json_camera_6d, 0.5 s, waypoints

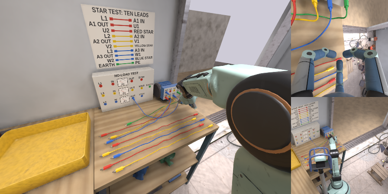R 289 39 658, 37 37 85, 93 -18 -33, 19, tips 0 -17 133, 16 9 133, -15 9 133. Base. Head -24 30. Camera 1307, 0 -86 -51
{"arm": {"position": [0.289, 0.039, 0.658], "rotation": [-0.027, -0.912, 0.409, 0.927, -0.175, -0.332], "gripper": 0.019, "thumb": [0.000, -0.017, 0.133], "index": [0.016, 0.009, 0.133], "middle": [-0.015, 0.009, 0.133]}, "base": [0.000, 0.000, 0.000], "head": [-0.420, 0.532]}

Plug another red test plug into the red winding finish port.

{"arm": {"position": [0.338, 0.088, 0.651], "rotation": [0.437, -0.829, 0.349, 0.694, 0.064, -0.717], "gripper": 0.019, "thumb": [0.000, -0.018, 0.133], "index": [0.016, 0.009, 0.133], "middle": [-0.016, 0.010, 0.133]}, "base": [0.000, 0.000, 0.000], "head": [-0.419, 0.532]}
